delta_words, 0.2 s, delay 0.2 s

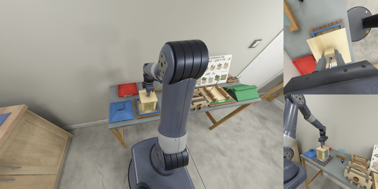R 48 559 480, 0 100 0, 19 0 -98, 30. Base. Head -12 50. Camera 756, 0 77 64, 100 0 0

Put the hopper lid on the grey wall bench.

R up 62 close 30 B500500500 E500500
